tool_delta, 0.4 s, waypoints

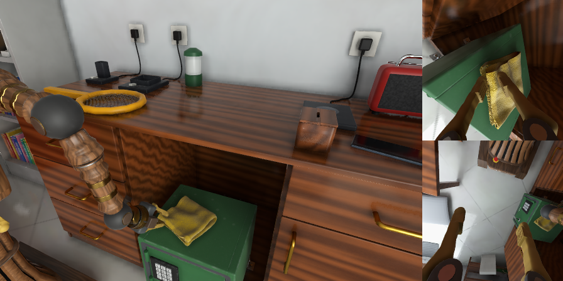R -345 285 197, 0 100 0, 37 0 93, 100. L -166 627 581, 39 69 61, 37 -72 59, 20. Camera 1043, 1 48 88, 100 -1 0

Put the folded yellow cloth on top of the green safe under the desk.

R500500500500500500500 L499506496487500500494
